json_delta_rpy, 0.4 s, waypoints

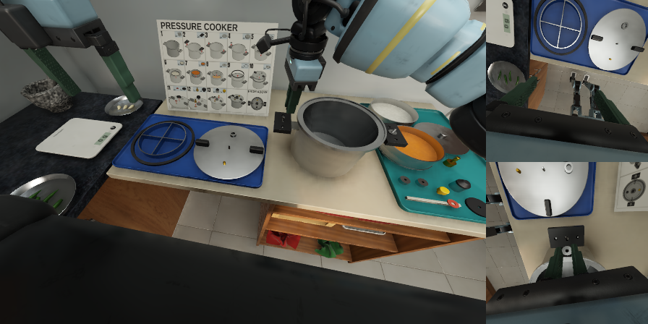R 570 -44 167, 1 0 -100, 98 18 1, 17. L 398 304 271, 0 0 -100, 0 -100 0, 110. Base. Camera 178 13 423, 59 11 -80, 18 -98 0

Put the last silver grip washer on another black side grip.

{"right": {"position": {"x": 0.3, "y": 9.8, "z": -23.3}, "grip": 0.00}, "left": {"position": {"x": -0.1, "y": 0.0, "z": -0.3}}, "base": {"forward": 0.0, "left": -0.1, "turn_left": 0.0}}
